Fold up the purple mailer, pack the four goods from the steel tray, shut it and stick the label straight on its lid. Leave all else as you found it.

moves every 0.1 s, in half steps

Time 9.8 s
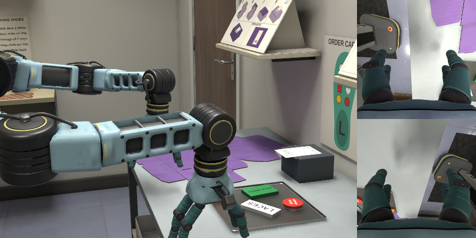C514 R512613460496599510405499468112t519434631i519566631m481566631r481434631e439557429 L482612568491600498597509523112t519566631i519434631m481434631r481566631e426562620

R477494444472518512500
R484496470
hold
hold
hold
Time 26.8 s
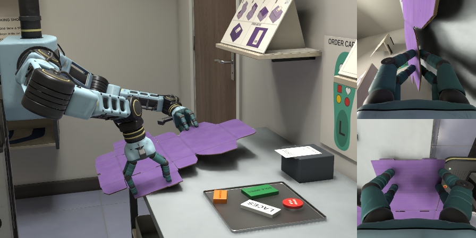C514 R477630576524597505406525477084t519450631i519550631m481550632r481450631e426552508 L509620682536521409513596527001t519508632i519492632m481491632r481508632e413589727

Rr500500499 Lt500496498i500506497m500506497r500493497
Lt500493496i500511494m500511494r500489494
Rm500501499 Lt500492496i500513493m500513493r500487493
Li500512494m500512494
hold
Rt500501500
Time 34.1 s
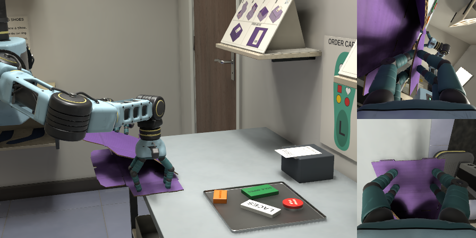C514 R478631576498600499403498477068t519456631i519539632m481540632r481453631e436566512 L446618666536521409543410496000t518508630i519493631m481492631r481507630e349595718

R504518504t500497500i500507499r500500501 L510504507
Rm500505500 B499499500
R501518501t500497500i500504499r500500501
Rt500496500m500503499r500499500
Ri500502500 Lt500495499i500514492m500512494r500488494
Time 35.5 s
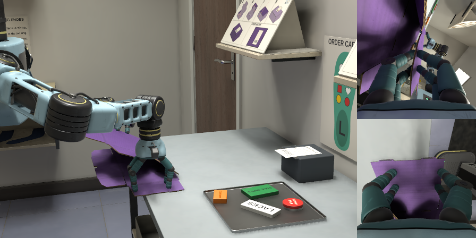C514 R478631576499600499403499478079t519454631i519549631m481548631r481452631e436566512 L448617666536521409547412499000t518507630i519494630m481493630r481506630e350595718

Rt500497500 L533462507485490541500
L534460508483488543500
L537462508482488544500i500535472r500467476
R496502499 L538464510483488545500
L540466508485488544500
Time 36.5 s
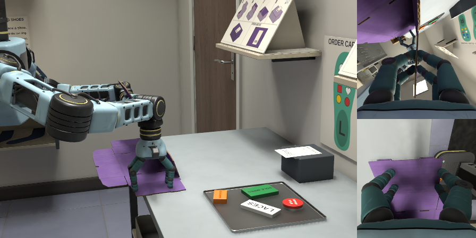C514 R478631576498600499403498477082t519451631i519549631m481548631r481450631e436566512 L464603670535520409587456524000t518507630i519494630m481494630r481506630e366590722

L547484509486488543500
L548488511486488543500
L547492509486488543500
L548494511486488543500
L547496509486488540500t500484491i500528480m500526483r500473483
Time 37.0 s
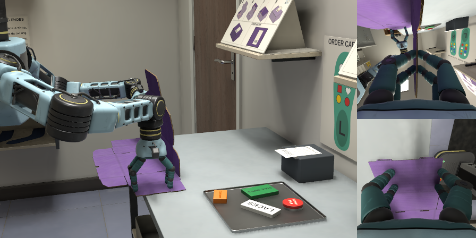C514 R478631576498600499403498477082t519451631i519549631m481548631r481450631e436566512 L475600673536520409593487534000t518507630i519494630m481494630r481506630e376588720

L535498507489490531500t500494498i500510495m500509496r500490496
L523500503493494521500t500501500i500499500m500499500r500501500
L511502503496496513500t500503500i500497500m500497500r500503500
L506502506497498509500t500500499i500500499m500500499r500499499
L497502525500498503500t500501500i500499500m500499500r500501499
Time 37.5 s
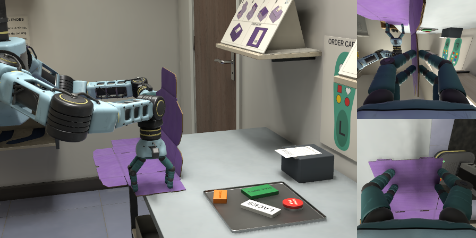C514 R478631576498600499403498477082t519451631i519549631m481548631r481450631e436566512 L480600674536521409593504537002t518510630i519492630m481491630r481509631e381587719

L489500551501500499500t500505500i500493500m500494500r500506499
L482500572503500494500t500511500i500487501m500488501r500511500
R497498500 L477500578506502491500t500506501i500492501m500492501r500507501
R497474500 L455496565518506490500t500507501i500492501m500492501r500508501
R496450501500502500500 L434492550531510488500t500506500i500493500m500493500r500507500
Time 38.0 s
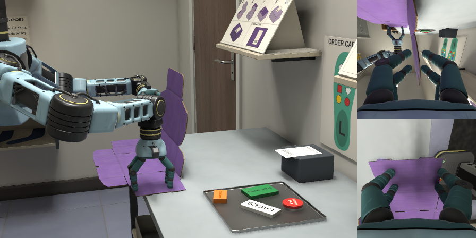C514 R478630576498600499403497477082t519451631i519549631m481549631r481451631e436565512 L477600686536523409593500537021t518519631i519482631m481482631r481518631e379584721

R497446511500516500500t500499500m500501500r500500501 L414488536541514490500r500506500
R497462523500530500500t500497500i500503500m500503500r500497500 L407488529547514490500t500504500i500495500m500495500r500505500
R500482534500544500500t500496500i500504500m500505500r500496500 L410492515547512492500t500503500m500496500
R502492538501548499500t500495500i500506500m500506500r500495500 L418500498548510497500t500504500i500496500m500496500r500504500
R500494540500550497500i500504500 L430510468548504502500
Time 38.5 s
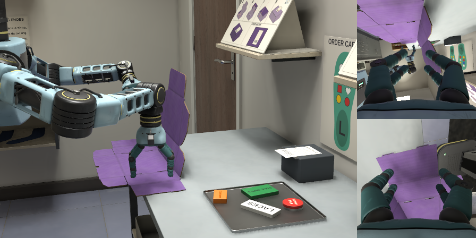C514 R479623581498600499400498497090t519447631i519553631m481553631r481447631e438564514 L461599691531547417595485527035t518526631i519475631m481474631r481525631e365574731

R500494540500550497500t500496500i500504500m500504500r500496500 L441518440550500507500t500504500i500496500m500496500r500504500
R500494540500550497500t500498500 L450524420550496509500i500497500r500503500
R502494538501550499500t500497500i500504500m500504500r500496500 L454528413548494511500t500504500i500496500m500496500r500504500
R500494540501550499500 L455530411548492511500
R500494540501550499500t500497500i500503500m500503500r500497500 L454530410548492511500t500503500i500496500m500496500r500504500
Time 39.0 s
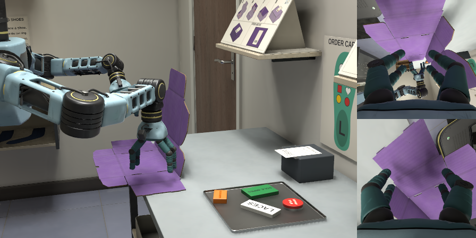C514 R479621589499600500405499532100t519442631i519558631m481558631r481442631e442566520 L451604678528575439596483523046t518531631i519470631m481469631r481530631e360567734

R500494540500552497500i500502500m500502500r500498500 L457528410550492509500t500502500
R500494540500552497500t500498500i500503500m500502500r500497500 L457528410550492509500t500503500i500496500m500496500r500504500
R500498542501550499500i500502500m500502500r500498500 L458528411548490511500
R500502545501550499500t500498500i500502500m500502500r500498500 L458530411548490511500t500504500i500496500m500496500r500504500
R499506550500550500500 L458530411550490509500
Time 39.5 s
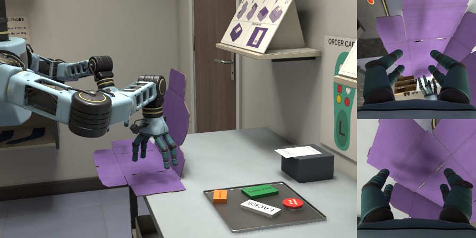C514 R480620597500600500422500563107t519439631i519562631m481562631r481438631e445568527 L443610660523592469596483523054t518535631i519465631m481465631r481535631e373574729

R499508552500550500500t500498500i500502500m500502500r500498500 L457534410550490507500t500503500i500496500m500497500r500504500
R499508552500550500500 L452544414545490494500t500502500
R499508552501550499500t500498500i500502500m500502500r500498500 L447556417539490480500t500503500i500497500m500497500r500503500
R499506552501550499500 L440566419535492467500e564534426
R498506554501550499500t500498500i500502500m500502500r500498500 L440564424531494463500e567516426
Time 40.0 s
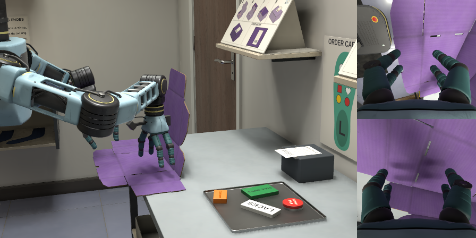C514 R480622608499600500449500586112t519436631i519564631m481564631r481436631e447570537 L434620644529596500593471524062t518539631i519461631m481461631r481539631e392584714

R499506552500550500500 L456548445522496471500e556500446
R499506550500548500500t500499500 L473528471
R499504535500534500500
R496502521501520499500
hold
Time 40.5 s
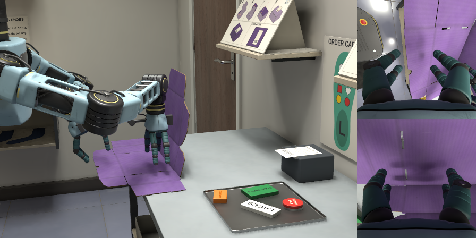C514 R481623617499600500475500597112t519434631i519566631m481566631r481434631e448571546 L429626637541591510588458522063t518540631i519461631m481461631r481539631e400584706

hold
hold
hold
R499514499496498499500 L501520499e503490506
R500528500493498499500 L506536497500498500500e509484506
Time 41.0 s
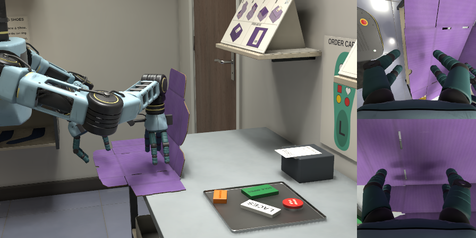C514 R480623617500600500476500597112t519434631i519566631m481566631r481434631e448571546 L429626637541591510588458522063t518540631i519461631m481461631r481539631e400584706

R500538500491498497500 L508550497e513478504
R500540500491498497500 L508552497500498500500e516476501
R500536500 L504538499500498500500e511482503
R497532500 L503522500e506488503
R496528499 L510508501e503490506
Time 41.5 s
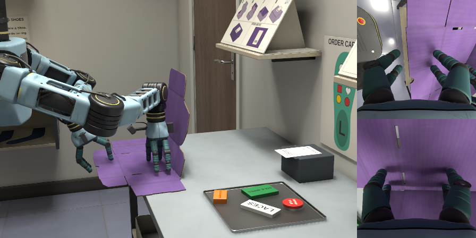C514 R481630617501600495475505597112t519434631i519566631m481566631r481434631e448573549 L431634637541591511588458523063t518540631i519461631m481461631r481539631e402581706

R496524499 L520502505
R497520497 L530500507
L533498510
L528482508
Rm500499501 L520462505
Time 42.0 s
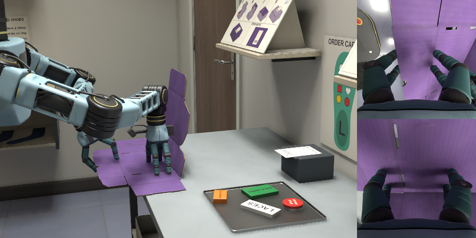C514 R481632617501600498475502597112t519434631i519568630m481567630r481434631e447574548 L436634638541591511588458523063t518540631i519460631m481460631r481539631e403579707

L517448505499500504500
Ri500497501 L523444505499500507500t500502500i500499500m500499500r500503500
Ri500497502m500498502 L531446508496500516500
L540450511495500523500t500505500i500498500m500498500r500505500
Ri500496502m500497501 L548456514492500531500
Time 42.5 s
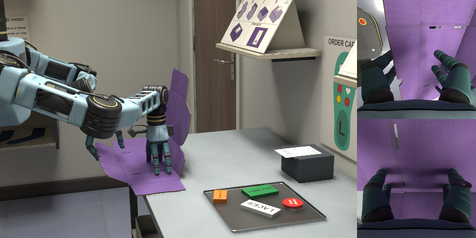C514 R481632617501600498475502597112t519434631i519568631m481567631r481434631e447574548 L440623639534593509591464523073t518542631i519454631m481454631r481542631e404574709

R494516500i500496502m500497501 L555464515490498535500t500506500i500498500m500497501r500506500
L561474515489498540500t500505500i500498500m500498501r500505500
Ri500496502m500497501 L564484515489498543500t500506500i500497501m500497501r500506500
Rm500497501 L564496515488500541500t500506500i500496501m500497501r500507500
Ri500496502 L561508515488500538500t500505500i500497501m500497501r500506500
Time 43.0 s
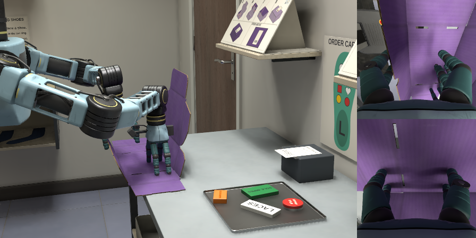C514 R481632617501600499475502597112t519434631i519567631m481567631r481434631e447574548 L451618642508600503596492525091t518551631i519445631m481444631r481550631e408570707

Rm500497501 L541520509490500533500
Ri500495501 L520530505493500527500t500502500i500501501r500503500
L500536500495500523500i500503501m500504501
L492538500493498521500t500502500r500502500
Ri500495502m500496501 L490538499495498520500i500504501m500505501
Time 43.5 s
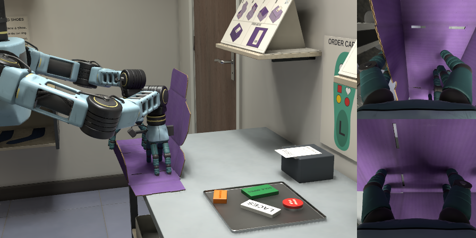C514 R481632617501600499475502597112t519434631i519567630m481567631r481434631e447574548 L455623643487599497596513525098t518555631i519441631m481441631r481555631e410572703

L492538500496500516500i500504501m500505501
L494538500499500510500i500505501m500505501
Rm500496502 L496538501
L499530501m500504501
Ri500494502 Li500503501
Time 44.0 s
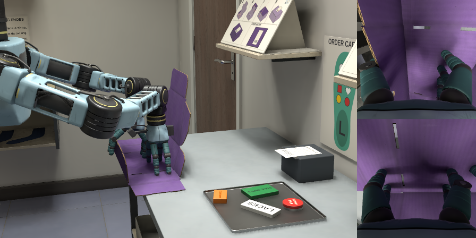C514 R481632617501600498475502597112t519434631i519567631m481566631r481434631e447574548 L454628643480598495595521525096t518556631i519444631m481443631r481556631e410574701

Lm500504501
Ri500494503m500496502
hold
Lt501500500i500504501m500504501r500501500
R497504494
R498484490492498500500 Lm500504502
R504474465 Li500505502
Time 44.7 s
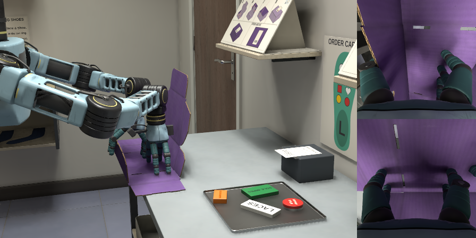C514 R481631617501600498475502597112t519434631i519566631m481566631r481434631e447574548 L455628643480598494595521525096t519555631i519443631m481444631r481555631e410574701

R512476425i500494502 Lm500505502
R519484390i500500499m500500499
R523494368i500504498m500502499 Lt500501500r500502500
R524498361m500503499
R524500361 Lr500503499
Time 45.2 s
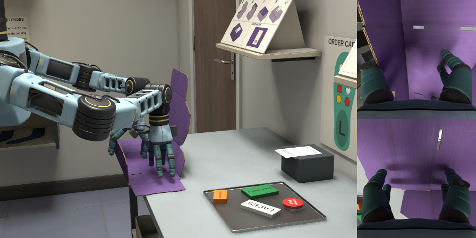C514 R485628597501600496475505597112t519434631i519564632m481565632r481434631e445571532 L455628643480598494595521525095t519555631i519444631m481444631r481555631e410574701

R534500365 Lt500501500
R552502369 Lm500505501
R577502396 Lt500502500r500501500
R600502438 Lr500499500
R619502482500500497500
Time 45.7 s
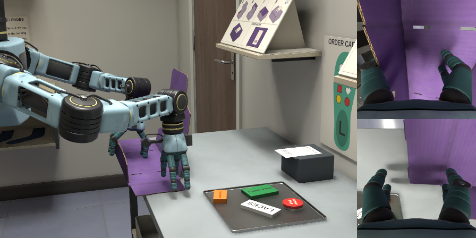C514 R497628574501600495475505597112t519434631i519565631m481566631r481434631e441568521 L455628643480598495595520525095t519556631i519444631m481445631r481557631e410574701

R632500514 Li500504501
R609500540500500494500 Lm500503501
R566498567499500493500
R512502573501500490500
R465508555501500487500 Lt500503499m500502501
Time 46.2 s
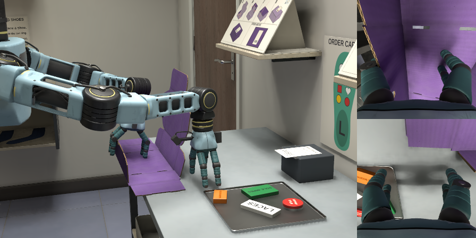C514 R516628581503600496475505597112t519434631i519565631m481566631r481434631e449567540 L455628643480598495595520525094t519555632i519445631m481445631r481556631e410574701

R435510526501500487500
R419506502503500486500
R415498498504500487500e477502435 Lt500503499i500503500
R414490505504500487500i500501500e478500445
R418486518 Lt500503500m500502501
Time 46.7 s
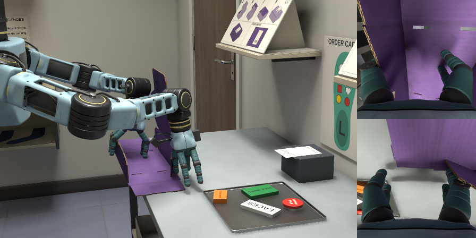C514 R502628584513599498475505597112t519434631i519565631m481566631r481434631e444568526 L455628643480598495595520525094t519555631i519446631m481444631r481556631e410574701

R423488530 Li500501501r500500501
R433498543499500504500 Lt500504500
R443512553499500510500i500502499 Li500500501
R454516564497500514500
R464514571497500514500i500503498
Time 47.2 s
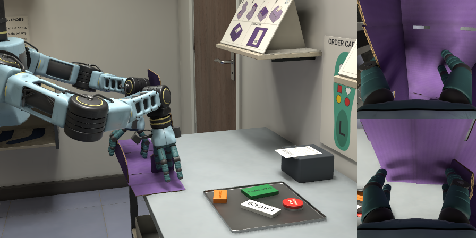C514 R489627592511599497476505597112t519434631i519565632m481565632r481434631e443570526 L455628643481598495595520525096t519556631i519444631m481443631r481556631e410574701

R475508579497500511500 Lm500504501
R488508584i500501500m500506497 Lr500499500
R499506572i500499501m500508497 Lt500499500i500505501m500505501r500496501
R502506547m500507497 Lt500494501i500510502m500510502r500491502
Rm500506497
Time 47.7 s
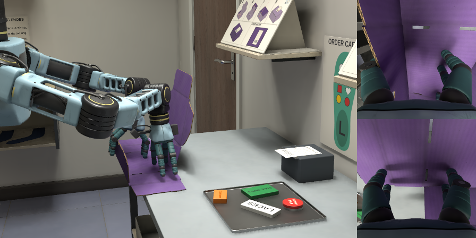C514 R486628606506600496475506597112t519434631i519566631m481566631r481434631e447571539 L455628643481598495595520525094t519555631i519445631m481446631r481555632e410574701

Rm500504498
Lt500499501i500503501m500503501r500495501
Rm500501500 Lt500501500i500499500m500499500r500497500
R497500494 Lt500502500i500498500m500497500r500499500
R495498473m500499501 Li500498500r500501500
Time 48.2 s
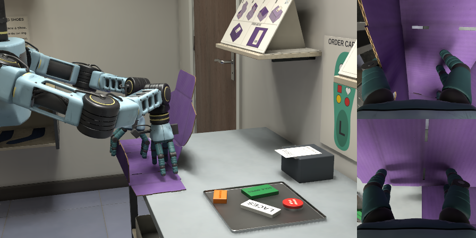C514 R486628607507600496475505597112t519434631i519566631m481569630r481434631e447571539 L455628643481598495595519525090t519554632i519448632m481447632r481553632e410574701

R495498445m500498501 Lt500502500i500498500m500498500r500502500
R502500424501500496500
R510502415501500493500m500497501 Lt500501500i500502500m500502500r500499500
R518502414503500491500 Lt500498500i500505501m500506501r500497501
R516498415m500498501 Lt500497500i500507501m500507501r500495501
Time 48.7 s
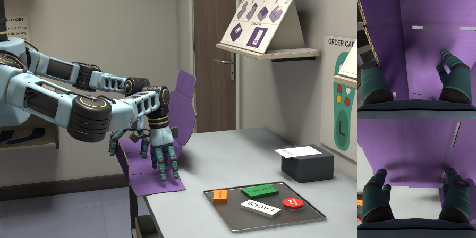C514 R488628593510599497475505597112t519434631i519566631m481567631r481434631e443570527 L455628643482598495595519525092t519554632i519446631m481446631r481553632e410574701

R489498408499500501500 Lt500498500i500505501m500505501r500496501
R454498401497500509500 Lt499500500i500502500m500502500r500499500
R428502396496500513500 Lt500501500i500500501m500500501r500501500
R414502396496500516500 Lt500502500i500499500m500499500
R404502409496500513500 Lt500502500i500499500m500499500r500502500
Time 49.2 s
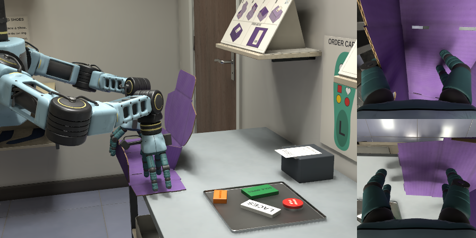C514 R480628574506600497475505597112t519434631i519566631m481566631r481434631e434567510 L455628643481598495595519525091t519554632i519446632m481446632r481553632e410574701

R393502426497500511500 Lt500502500m500499500
R381502445 Li500499500r500502500
R375502464
R395502504
R427504543e521512521
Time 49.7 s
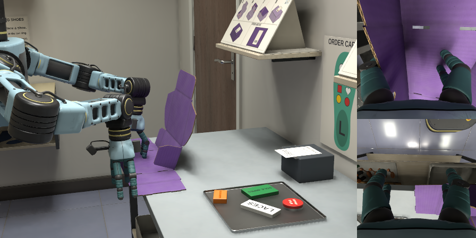C514 R458627562502600496475505597112t519434631i519566631m481566631r481434631e421562497 L455628643482598495595519525095t519554632i519444631m481444631r481554632e410574701

R481510562 Li500502501r500501500
R529516562 Lt500499500i500504501m500504501r500499500
R561514552 Li500505501r500498500
R571510547
R571504553 Lt500501500i500503501m500503501r500500501
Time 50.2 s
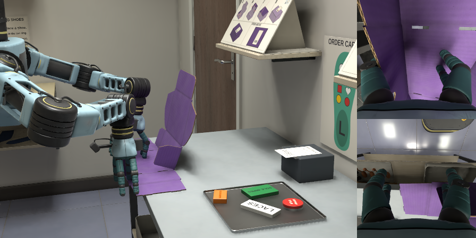C514 R462629573501600495475505597112t519434631i519566631m481565632r481434631e430567505 L455628643482598495595519525092t519553632i519445631m481445631r481553632e410574701

R566502562m500501499 Lt500502500i500501500m500501500r500501500
R550502572 Lr500502500
R533500583 Li500500501
R512502588 Lt500502500i500500501m500500501r500502500
R495500591m500503499
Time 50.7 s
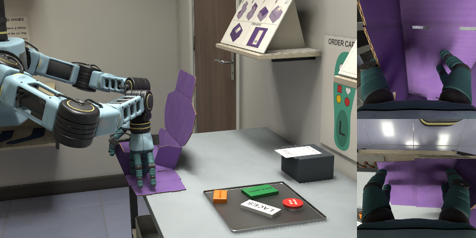C514 R471629588501600495475505597112t519434631i519564632m481565631r481434631e439571519 L455628643482598495595519525094t519554632i519444631m481444631r481553632e410574701

R477502589 Li500501500
R464502580i500505498m500501500 Lt500501500i500503501m500503501r500501500
R468502555i500506497 Lt500499500i500506501m500506501r500498500
R482502527500500500500m500499500 Li500507501m500507501r500497500
R506502489i500504498 Li500506501
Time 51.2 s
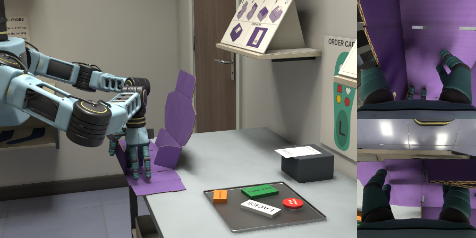C514 R467629601501600495475505597112t519434631i519566631m481567631r481434631e443574530 L455628643482598495595519525092t519554632i519446631m481445631r481553632e410574701

R525502454 Li500503501m500503501r500499501
R529502430i500502499 Lt500501500i500500501m500501500r500501500
R526502419 Lt500502500i500499500m500500501
R520498414 Lm500499500r500502500
R519494418t500502500i500497501m500498500r500502500 Lt500502500
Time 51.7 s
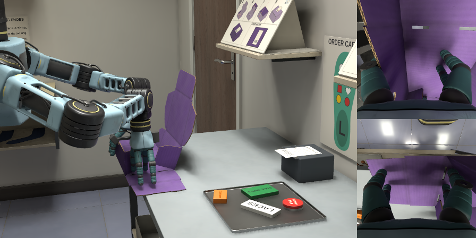C514 R472629589501600495475505597112t519434631i519569630m481566631r481434631e440572521 L455628643482598495595519525093t519554632i519445631m481445631r481553632e410574701

R518480445500500500500t500505502i500490504m500492503r500508503 Lr500502500
R517466474503500500500t500511503i500481505m500483504r500517504 Li500501500r500502500
R517456500504500501500t500503501i500495502m500496501r500503501 Lt500502500
R517450511504500501500t500508501i500487502m500487502r500513502 Li500500501
R517450514504500501500t500499498i500503497m500503497r500497497 Lm500501501
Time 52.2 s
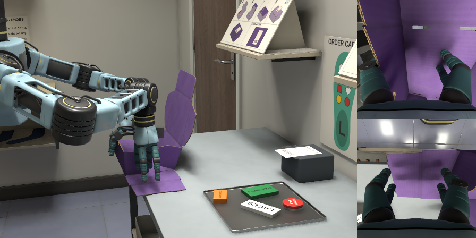C514 R475623583501600497475503597097t519442633i519556634m481555634r481445634e438568516 L455628643482598495595519525094t519554632i519444631m481444631r481553632e410574701

R516450515504500501500t500499498i500503497m500503497e521482524 Lm500501500
R514454520504500501500t500499498i500503497m500503497r500496497 Lt500501500i500503501m500502501
R509458525t500503499i500499499m500498499r500501499 Lt500499500i500506501m500505501r500498500
R503466537t500504500i500496500m500496500r500504500 Li500507501m500506501r500497500
R500470545t500505500i500495500m500495500r500504500
